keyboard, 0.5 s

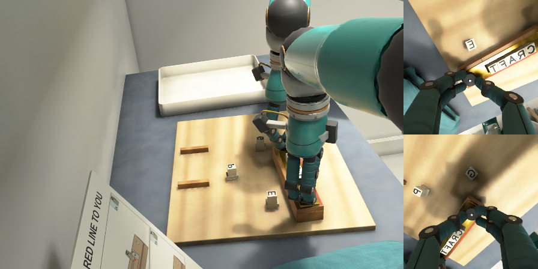R 108 458 726, -5 100 -4, 77 6 64, 13, tips 0 -14 145, 12 15 146, -12 15 147. L 120 458 572, 2 100 5, 47 -5 88, 13, tips 0 15 145, 12 -15 147, -12 -15 146. Base. Camera 526, -6 51 86, 99 11 0

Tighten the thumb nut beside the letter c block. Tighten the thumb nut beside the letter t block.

R> f3 w2 e59 x13 thumb 0 1 0 index 0 -1 0 middle 0 -1 0 L> d1 f3 s1 e59 x13
